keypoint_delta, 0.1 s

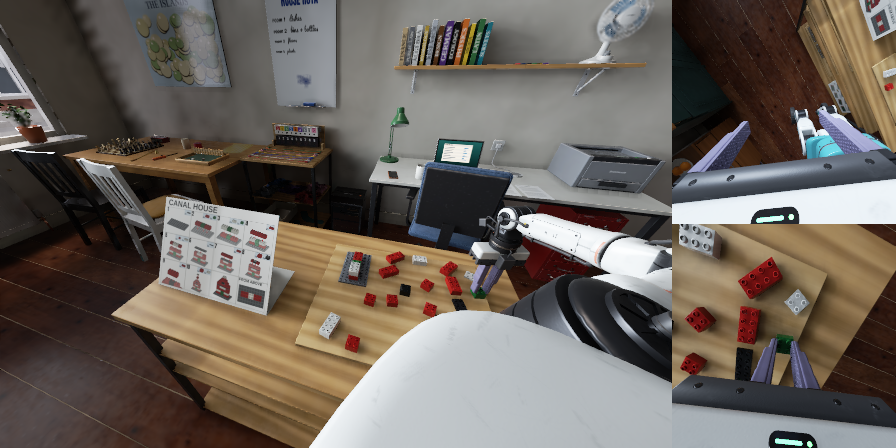R 455 553 480, 0 100 0, 100 0 -4, 25. L -386 103 -96, 0 100 0, 65 0 76, 128. Base. Head -49 33. Camera 597, 0 55 84, 100 0 0

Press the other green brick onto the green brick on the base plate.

R500503500525500499476500500 L500500501 B500500500 E501500
